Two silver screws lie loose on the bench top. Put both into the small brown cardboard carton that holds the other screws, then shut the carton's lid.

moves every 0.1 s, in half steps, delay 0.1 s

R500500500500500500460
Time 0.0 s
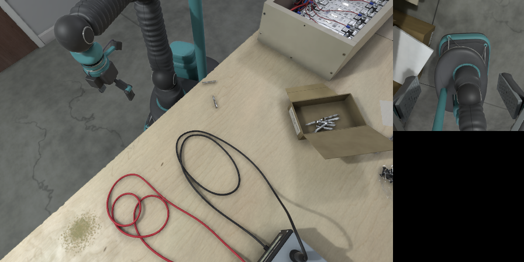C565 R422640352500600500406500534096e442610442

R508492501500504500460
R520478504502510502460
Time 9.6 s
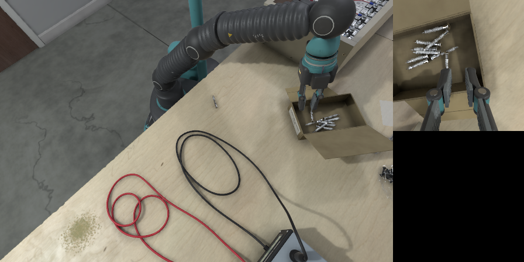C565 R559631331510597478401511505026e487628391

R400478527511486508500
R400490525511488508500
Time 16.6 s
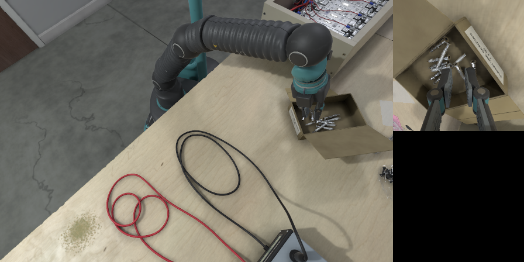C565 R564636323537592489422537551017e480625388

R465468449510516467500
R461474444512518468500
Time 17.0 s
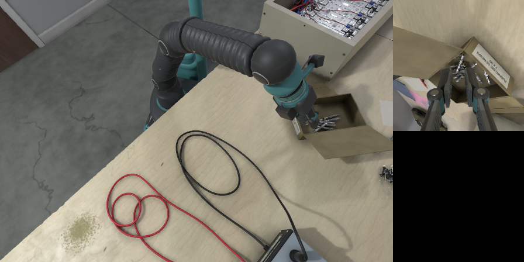C565 R556628311559580491443549565017e468622386

R468492431514514466500
R476498431516514468500
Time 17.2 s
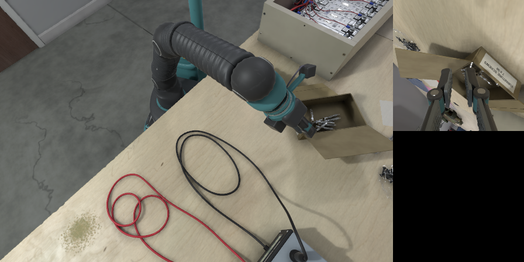C565 R553627306566575491450552569017e466621385

R487506428516512468500
R496508432516512468500
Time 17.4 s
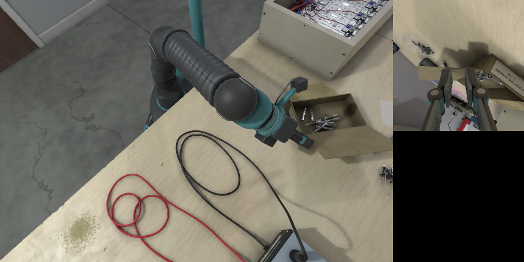C565 R550627296576565492462553576017e463623380

R514518444516510468500
R533526461514508468500
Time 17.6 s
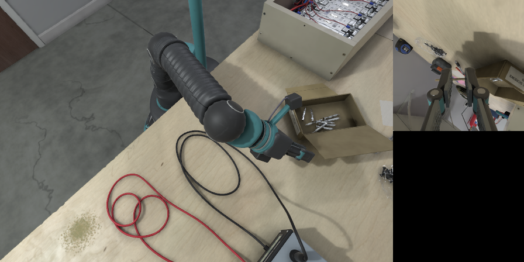C565 R550628289582556493472552581017e462625376

R549538487511506474500
R553540510506504481500
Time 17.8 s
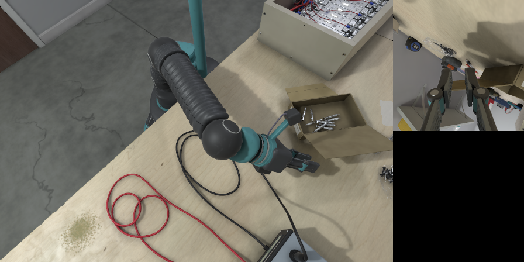C565 R553631286587549493478551583017e463626375

R543532518500502490500
R530522516
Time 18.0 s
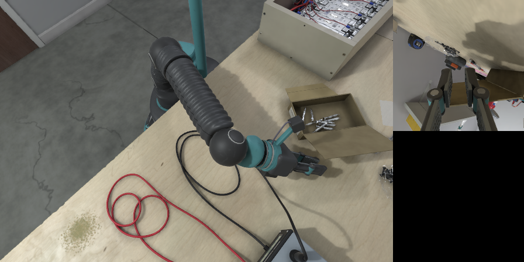C565 R559635287590542493483550585017e464625376

R514510511
R503504505500500500500
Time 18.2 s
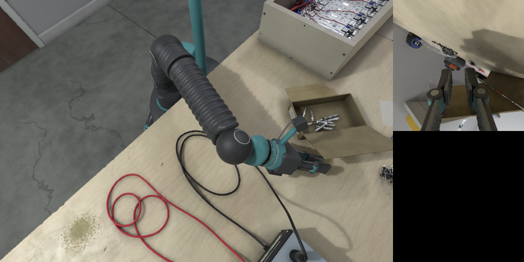C565 R563638289591541492484551585017e465625378

hold
hold
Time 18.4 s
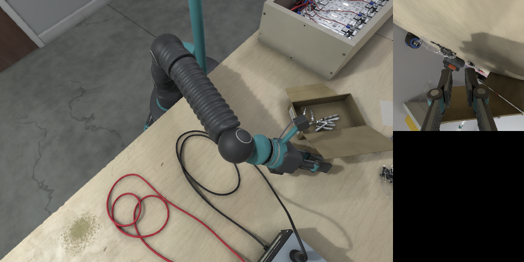C565 R563638289591541492484551585017e464625378

R502482513
R502464525498500500500
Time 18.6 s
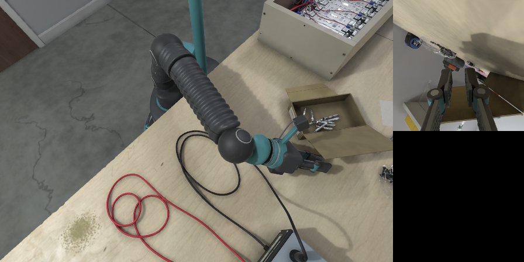C565 R563638289591541492484551585017e465625378

R498448544496498499500
R495446560494498499500
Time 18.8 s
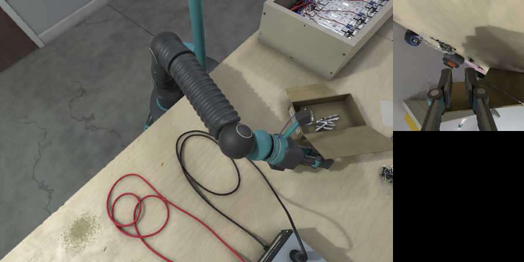C565 R563635292591541492484551584017e464623380

R493448574494498501500
R491462582494496501500
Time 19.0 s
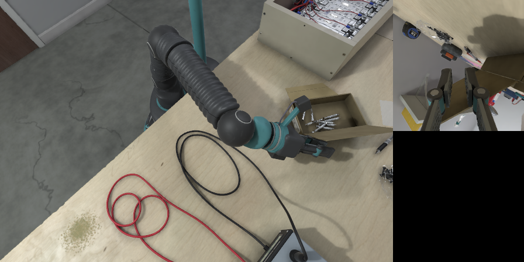C565 R562628300591540492484554583017e461619389

R496482589494496501500
R498498589493498503500
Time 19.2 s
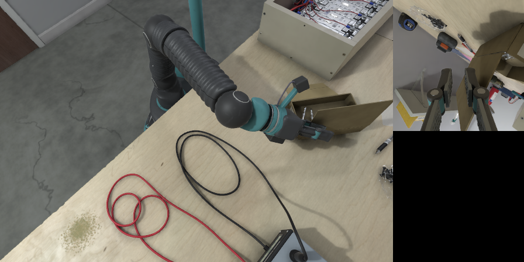C565 R562624309591540492483556581017e458615397

R502514580493498505500
R500524565493498505500
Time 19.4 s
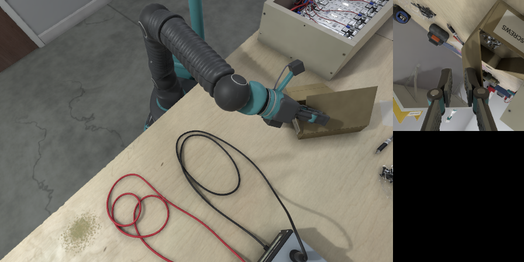C565 R562625318591541491482558580017e454613404

R501528549493500505500
R499524536495500503500
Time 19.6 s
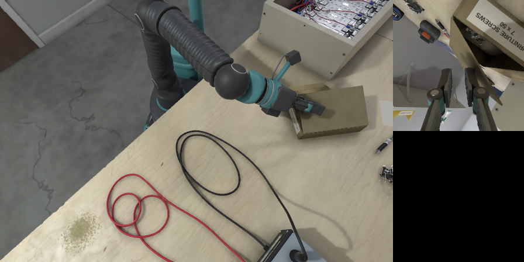C565 R562628325590542491480559578017e452611409

R500520522497498504500
R499516514
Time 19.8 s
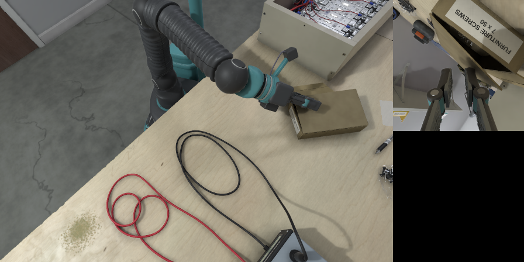C565 R562630328590543490480561577017e451611411

R500512510500500502500
R501508508
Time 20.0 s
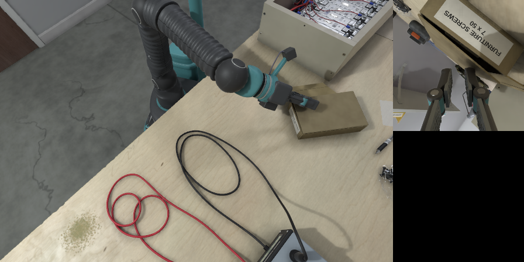C565 R562632330590543490479561577017e451611411

R499508508498500502500
R499508506
